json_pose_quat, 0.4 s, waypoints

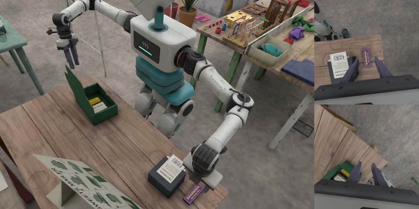R 398 -341 942, 1 18 -98, -85 -52 -10, 40. L 368 603 919, -21 -2 -98, -8 100 0, 59. Base. Camera 774 745 1722, -50 -50 -71, -75 66 6
{"right": {"position": [0.398, -0.341, 0.942], "rotation": [0.079, -0.872, 0.482, 0.039], "gripper": 0.040}, "left": {"position": [0.368, 0.603, 0.919], "rotation": [0.103, 0.039, -0.994, 0.004], "gripper": 0.059}, "base": [0.000, 0.000, 0.000]}

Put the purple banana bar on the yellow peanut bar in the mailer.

{"left": {"position": [0.366, 0.599, 0.848], "rotation": [0.103, 0.035, -0.994, 0.004], "gripper": 0.055}}
